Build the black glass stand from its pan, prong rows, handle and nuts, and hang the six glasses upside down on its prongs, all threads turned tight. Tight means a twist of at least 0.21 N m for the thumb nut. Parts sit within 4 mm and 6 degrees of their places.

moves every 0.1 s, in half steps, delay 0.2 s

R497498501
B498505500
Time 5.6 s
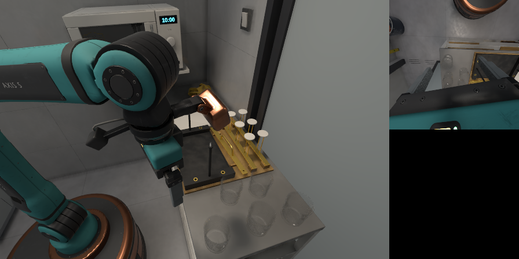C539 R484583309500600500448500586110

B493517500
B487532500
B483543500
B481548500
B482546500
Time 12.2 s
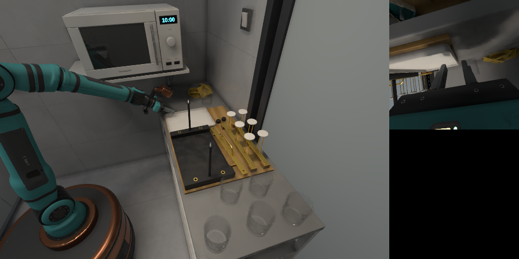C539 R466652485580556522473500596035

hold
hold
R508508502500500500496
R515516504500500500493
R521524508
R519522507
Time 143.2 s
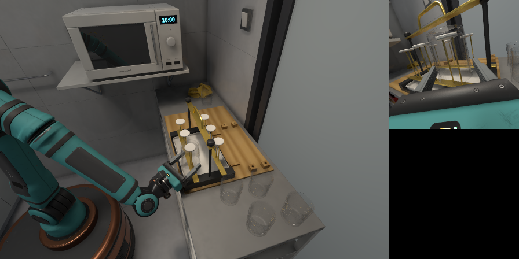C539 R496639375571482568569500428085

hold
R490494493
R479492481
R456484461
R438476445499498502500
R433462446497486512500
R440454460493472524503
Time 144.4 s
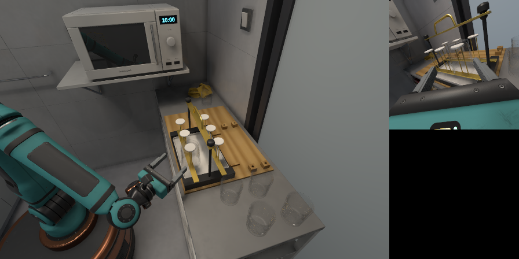C539 R479627363554507584583514446088

R486456498438490564500
R505464507431502559500
R521472517429512553503
R539478528428520543500
R552482536430526531500
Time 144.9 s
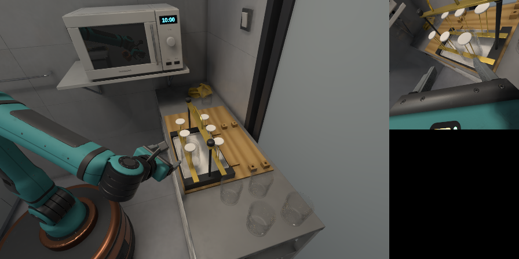C539 R476619362529558576578531447088

R555484537437530518500
R554484535446530507500
R543486526459526499500
R532488520471520495500
R517492512483512495500
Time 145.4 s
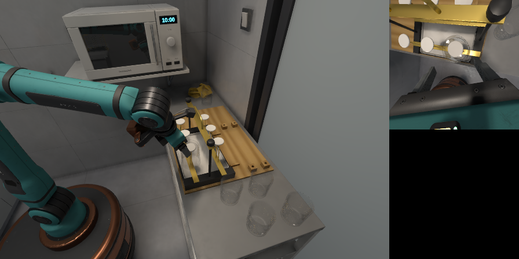C539 R488614370521594527557511419091

R507494507490506497500
hold
hold
R498498500
hold
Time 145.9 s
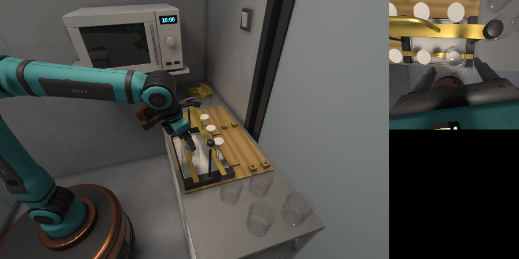C539 R492613372525596515551500414091

hold
R500506502
R502516504500500500497
R506538506
R510554510
R512556510
R510548510
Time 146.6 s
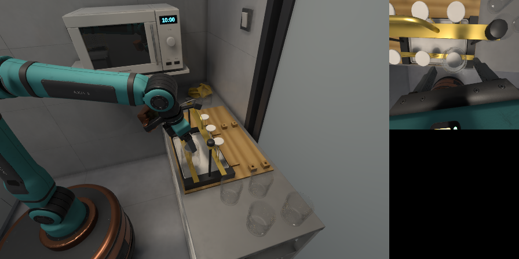C539 R493618373525596515551500414088

R504528506
R500514504
hold
R498500500
R498498500500500500460
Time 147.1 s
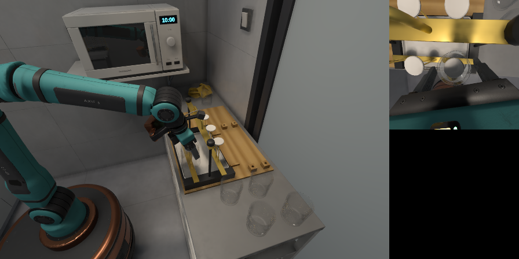C539 R495627374525596515551500414088

R498498500500500500460
R498498502500500500460
R498498502500500500490
R498498502500500500490
R498498500500500500490
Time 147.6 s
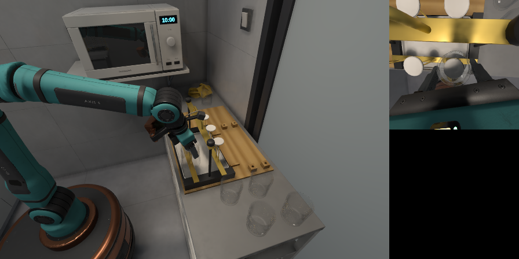C539 R495627374525596515551500414072

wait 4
R496482500
R494462498
R490422496500494500500
R488386496500488500500
R490358500500478500500
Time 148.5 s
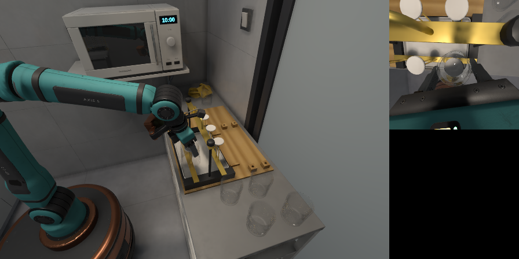C539 R495621374525596515552500414072

R492350504500468500500
R495356510498454500500
R498366516496444502500
R504382525495432503500
R509400536495424503500
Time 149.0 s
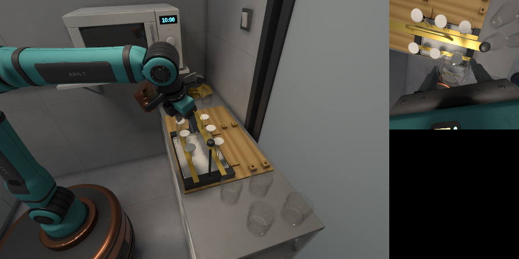C539 R493593375520596520570500429072

R518420551495418502500
R528438567495414502500
R541462588496414502500
R552482604499414502500
R558498616500414500500
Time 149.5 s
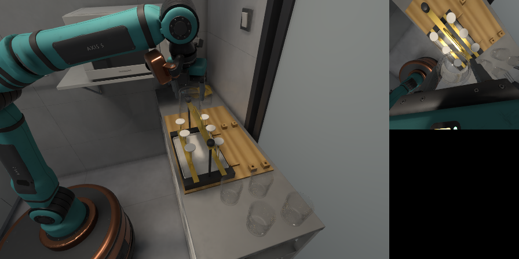C539 R498574385504597523598500483072

R558508619502414499500
R548522610502414499500
R538538599502414499500
R526554583502414500500
R515568569500414500500
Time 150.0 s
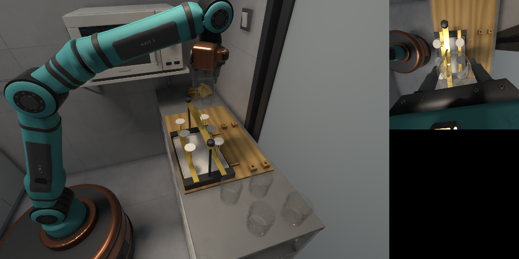C539 R510576410488597519587501549072

R504584554502416502500
R496594540503422505500
R490588522505438508500
R489574508504456509500
R490542500504476505500
